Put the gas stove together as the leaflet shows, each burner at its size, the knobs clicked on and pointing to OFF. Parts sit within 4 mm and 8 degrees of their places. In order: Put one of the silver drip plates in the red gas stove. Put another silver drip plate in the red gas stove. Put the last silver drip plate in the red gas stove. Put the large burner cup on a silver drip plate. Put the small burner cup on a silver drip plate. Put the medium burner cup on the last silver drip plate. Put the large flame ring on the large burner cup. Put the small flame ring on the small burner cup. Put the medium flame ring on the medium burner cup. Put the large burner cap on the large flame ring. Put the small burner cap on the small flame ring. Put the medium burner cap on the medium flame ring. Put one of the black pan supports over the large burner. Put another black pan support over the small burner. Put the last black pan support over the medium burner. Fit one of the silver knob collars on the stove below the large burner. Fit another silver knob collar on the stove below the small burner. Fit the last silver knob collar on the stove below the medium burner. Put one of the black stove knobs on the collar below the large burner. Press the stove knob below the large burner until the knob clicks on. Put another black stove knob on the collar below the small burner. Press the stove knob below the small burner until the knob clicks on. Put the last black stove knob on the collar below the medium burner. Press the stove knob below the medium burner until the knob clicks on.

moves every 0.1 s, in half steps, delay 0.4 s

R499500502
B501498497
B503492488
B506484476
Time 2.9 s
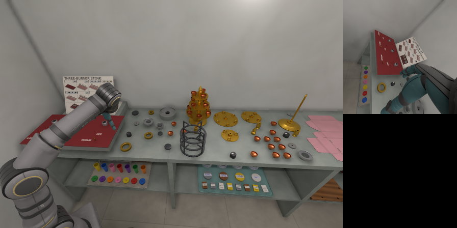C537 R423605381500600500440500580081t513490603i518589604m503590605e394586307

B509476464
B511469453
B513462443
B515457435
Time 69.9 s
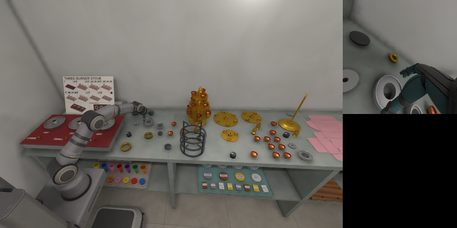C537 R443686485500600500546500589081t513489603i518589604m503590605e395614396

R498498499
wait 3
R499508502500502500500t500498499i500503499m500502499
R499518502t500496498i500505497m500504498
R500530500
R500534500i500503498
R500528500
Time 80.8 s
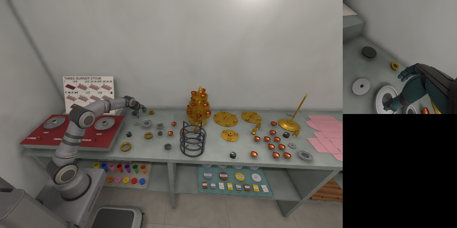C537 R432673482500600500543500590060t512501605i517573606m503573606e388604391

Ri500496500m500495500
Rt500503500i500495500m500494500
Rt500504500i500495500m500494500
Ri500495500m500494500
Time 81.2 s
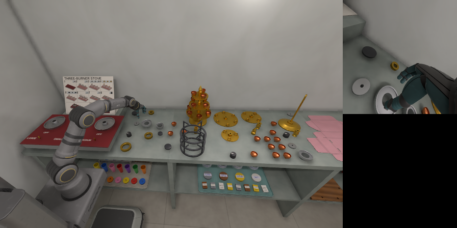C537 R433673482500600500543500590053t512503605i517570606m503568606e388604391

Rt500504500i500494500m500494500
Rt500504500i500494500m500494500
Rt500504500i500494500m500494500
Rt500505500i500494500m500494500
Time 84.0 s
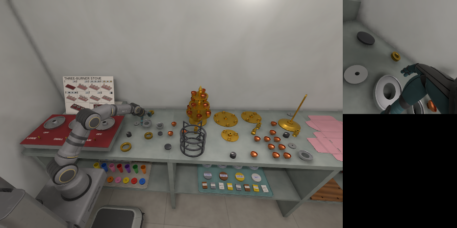C537 R440686480500600500546500589081t513485601i518594602m503594603e393609393

R498534499
R498530499
R500522500
hold
R499504502
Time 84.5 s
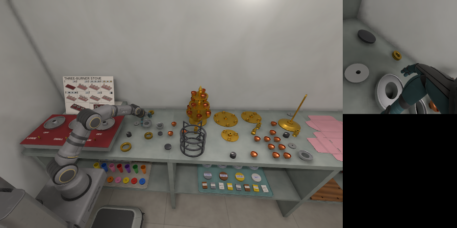C537 R440690480500600500546500589081t512485601i518594602m503594603e393610394

hold
R500500500
hold
Rt500504502i500497502m500497502
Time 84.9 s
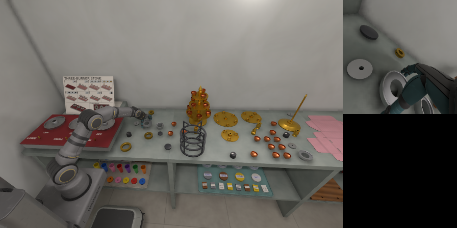C537 R440693479500600500546500589081t512485601i518594602m503594603e394611395

Rt500506503i500495503m500495503
Rt500507503i500494503m500495502
Rt500506502i500494502m500494501
Rt500504501i500495501m500494500
Rt500503501i500496501m500495500
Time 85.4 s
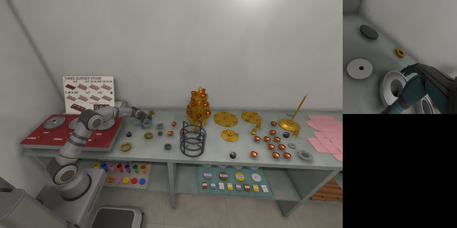C537 R440693480500600500546500589081t512485601i518594602m503594603e394611395

Rt500497499i500499500m500495500
Rt500504501i500497501m500499500
Rt500511502i499494501m500498500
Rt500518503i499491502m500497501
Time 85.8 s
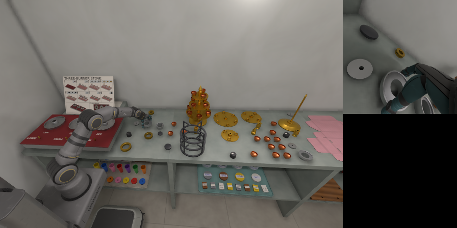C537 R440693480500600500546500589081t513492604i518587605m503587605e394611395

Rt500517503i499490502m500495501
hold
Ri500489502
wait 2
Rt500507501i500495501m500497500
Rt500501500i500501500m500501500
Rt500499500
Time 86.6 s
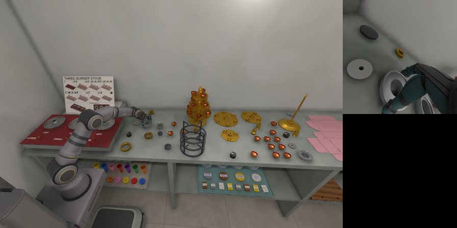C537 R440693480500600500546500589078t512494605i518584605m503585605e394611395

Rt500499500i500502500m500502500
Rt500499500i499501500m500502500
Rt500499500i499502500m500503500
Rt501492496i499508496m500509497
Rt501486492i500514491m500514493
Rt500484491i500518487m501513492
Rt499490494i500511492m501509494
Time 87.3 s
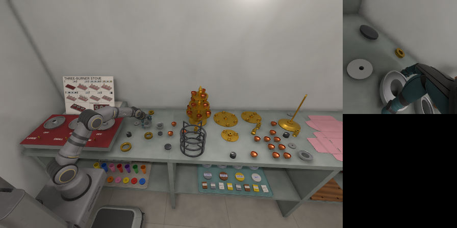C537 R440693480500600500546500589081t512491604i518588605m503587605e394611395

Rt500496497i500504497
hold
hold
hold
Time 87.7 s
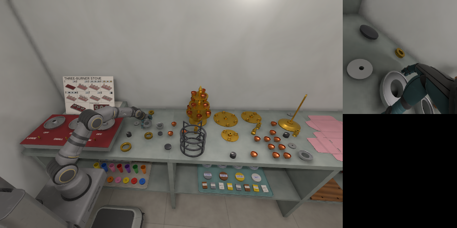C537 R440693480500600500546500589081t513480598i518599599m503599600e394611395

R498500499
R498502496
R496502495500502503500
R496500492
R496500495
hold
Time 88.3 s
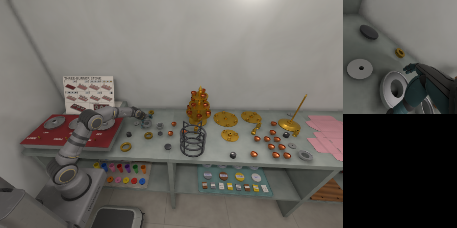C537 R439693479500600500546500589081t513476595i517603596m504603597e394611395

hold
hold
Rt495502501i501497502m500497503
Rt495508505i501492504m500492503
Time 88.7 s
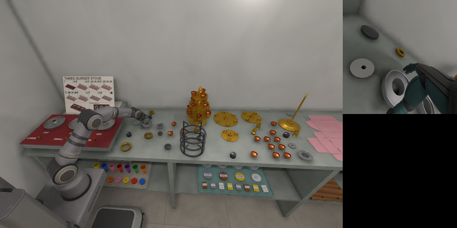C537 R439694478499600500547500588081t513476595i517603596m504603597e394610394

Rt496511506i501492504m499492503
Rt497511505i501492503m499491502
Rt495517505i500492503m500492502
Rt495515504i500492503m500492502
Rt495512502i500492502m500493501
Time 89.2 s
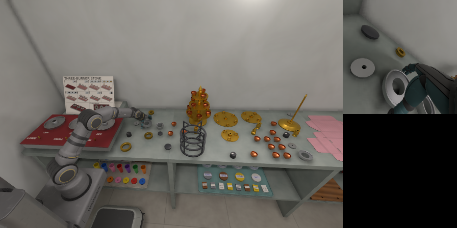C537 R439694478499600500547500588081t509480598i518598598m504599600e394610394

Rt495507501i500492502m500493502
Rt497506500i500491501m500493501
Rt500509501i499491501m501493501
Rm501492501
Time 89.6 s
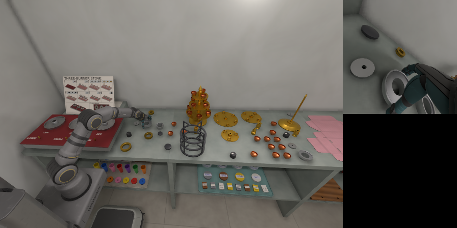C537 R439694478499600500547500588080t504497604i519589602m503590602e394610394

Ri499492501m501492501
hold
Rt514505502i499497502m500498501
Rt514511503i499497502m500502501
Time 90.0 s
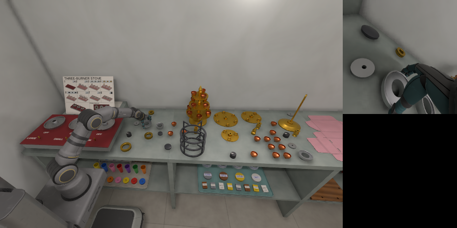C537 R439694478499600500547500588075t500497603i519584602m503586603e394610394

Rt513514503m500504500
Rt511513502i499496502m501506500
Rt511511501i499496502m501507499
Rt510511500i499496502m500504499
Rt508511500i500496502m500499500
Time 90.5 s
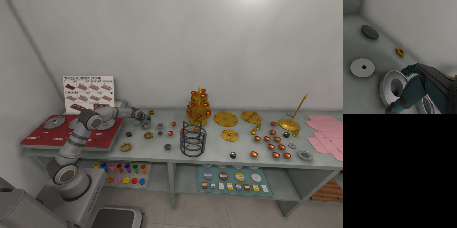C537 R439694478499600500547500588077t510496604i519585603m503586603e394610394

Rt504511500i501496502m499496500
hold
hold
Rt491515500i499496501m500497502
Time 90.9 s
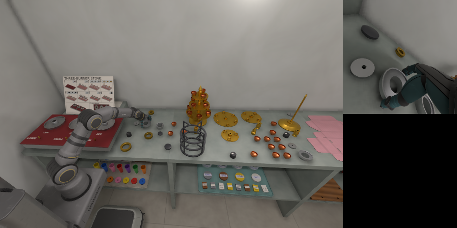C537 R439694478499600500547500588078t522500605i518589603m504593603e394610394

Rt491516500
Rt492516500i498496501
Rt493515500i499496502m501497503
hold
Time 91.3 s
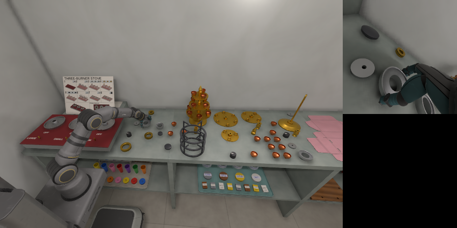C537 R439694478499600500547500588076t526502605i519592603m503590603e394610394

Rt497514500m502496503
Rt501513500i499492503m503491502
hold
hold
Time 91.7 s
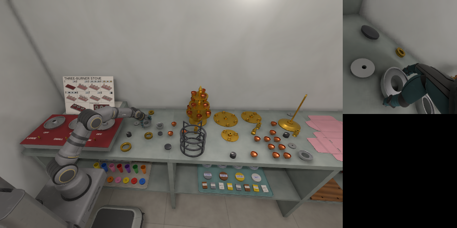C537 R439694478499600500547500588076t517505605i518595601m503592604e394610394

R500490500
R498476499
R494450501500498500500
R487428500
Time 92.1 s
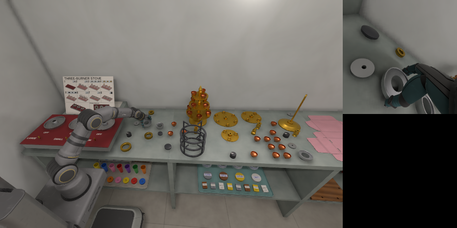C537 R439694478499600500547500588076t515505605i518595602m504593606e394610394

R474414500500496500500
R460414499500494500500
R441418498500490500500
R424426497500486500500
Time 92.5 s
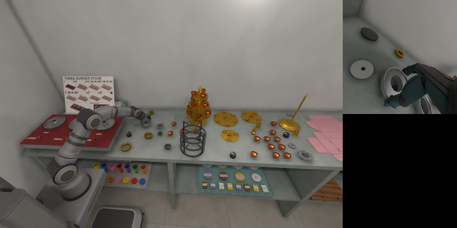C537 R438690478499600500547500588076t515505605i518595602m505592606e393609393

R407438496500482500500
R394448497500478500500
R387460496500476500500
R381468497500476500500
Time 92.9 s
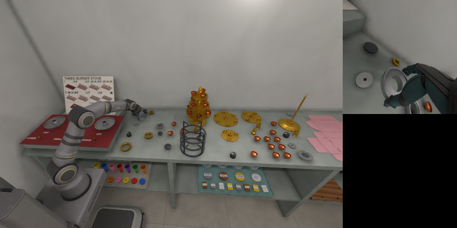C537 R432675478499600500544500590076t515505605i518595602m505592606e388602389

R377476496499476502500
R374484496499476502500
R374488496499474502500
R374492496500474500500
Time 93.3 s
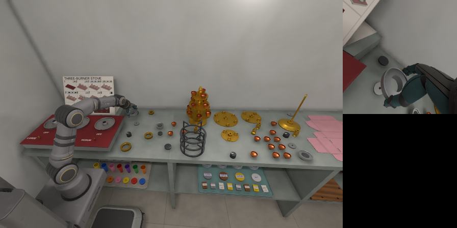C537 R414665477500600500532500595076t515505605i518595602m505592606e380595382

R374494496500474500500
R374496496500476500500
R374496496499476502500
R375496495499476502500
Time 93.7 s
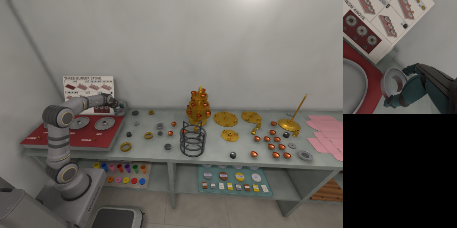C537 R391662477499600500517500598076t515505605i518595602m505592606e373591378

R375494495499474502500
R375494495500474500500
R374494496500474500500
R374496496500474500500
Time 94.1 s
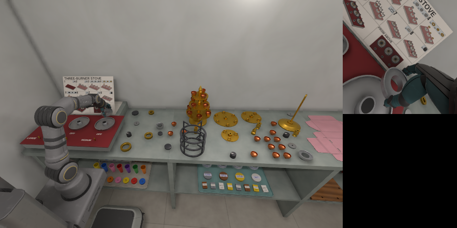C537 R368661476500600500502500600076t515505605i518595602m505592606e368589375

R374496496500476500500
R374496496499476502500
R374494496500476503500
R377494496500474503500
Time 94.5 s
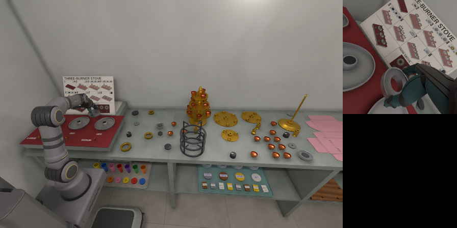C537 R346661475500600500486500599076t515505605i518595602m505592606e364589376

R375496495502474501500
R374496496500474500500
R374500496500476500500
R376502498500478500500
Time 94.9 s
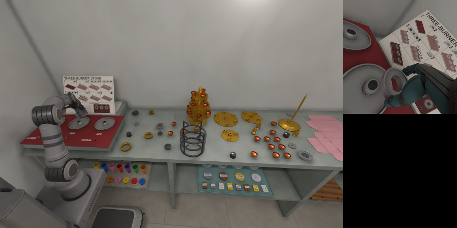C537 R323660474500600499471501596076t515505605i518595602m505592606e360591380

R375506495502482501500
R380508496502486501500
R392514495
R410520496499494502500
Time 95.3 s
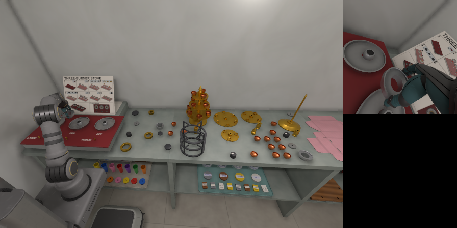C537 R300660473500600499456501590076t515505605i518594602m505592606e354595386

R437524497
R463526499
R484520501502500501500
R497512500
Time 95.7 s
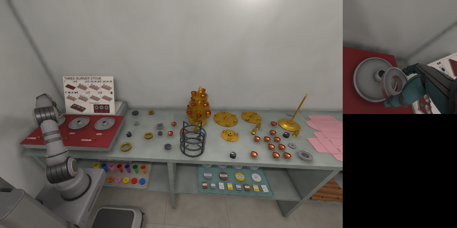C537 R278661472500600499448501585076t515505605i518594602m505592606e345602393

hold
hold
hold
hold
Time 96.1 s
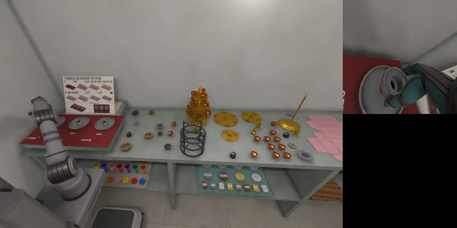C537 R269666472500600499447501585076t515505605i518594602m505592606e339607396

hold
R503498500
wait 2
R504500501
R503502502504500498500
R505506504
R503508502504500498500
R504508501
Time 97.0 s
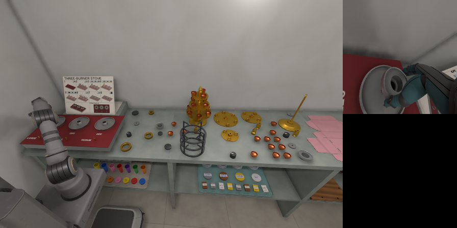C537 R269667472500600499447501585076t515505605i518594602m505592606e339607396

R503508500
R503508500
R502510501
R502510501
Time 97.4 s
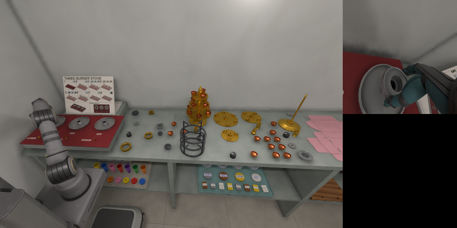C537 R269668472501600501447500585076t515505605i518594602m505592606e339607395

R501510498
R501510498
R503510500
R503508500
